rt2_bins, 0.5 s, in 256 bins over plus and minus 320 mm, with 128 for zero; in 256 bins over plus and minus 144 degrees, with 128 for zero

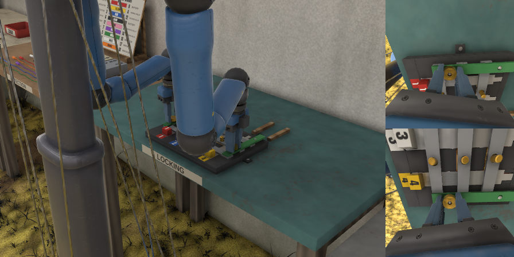R 407 -69 52, 0 0 -100, 99 15 0, 27. L 408 225 52, 0 0 -100, 97 -24 0, 27. Base. Camera -595 -938 769, 62 65 -44, 73 -69 0

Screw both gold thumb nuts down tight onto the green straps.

0 128 128 128 128 128 89 254 128 128 128 128 128 89 254 128 128 128
